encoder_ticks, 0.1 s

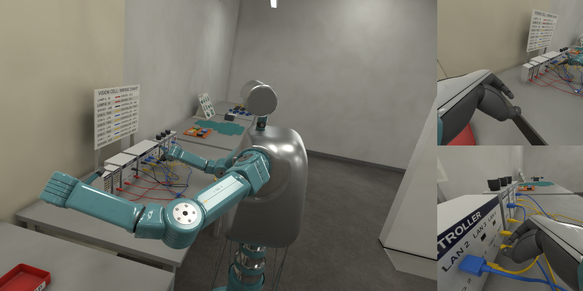R joints 37 13 -12 77 -30 -75 119, 652 -382 46, 70 -5 -71, -8 -100 0, 0, tips 16 38 123, 17 58 125, 7 45 63. L joints 65 65 -39 66 118 -82 -11, 517 402 232, -23 -63 -74, -94 34 0, 12, tips 15 -28 125, 15 -66 125, 6 -43 74. Torso joints 297. Base. Camera 50 1013 694, 16 -94 -31, -97 -22 14
2471,2192,1913,2929,1704,1194,3406,0,16,38,123,17,58,125,7,45,63,2783,2791,1608,2798,3396,1118,1923,12,15,-28,125,15,-66,125,6,-43,74,297,0,0,2048

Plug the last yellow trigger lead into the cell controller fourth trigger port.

2483,2201,1899,2915,1716,1194,3417,0,21,70,107,22,27,107,7,44,63,2783,2791,1608,2798,3396,1118,1923,12,15,-28,125,15,-66,125,6,-44,75,296,0,0,2048
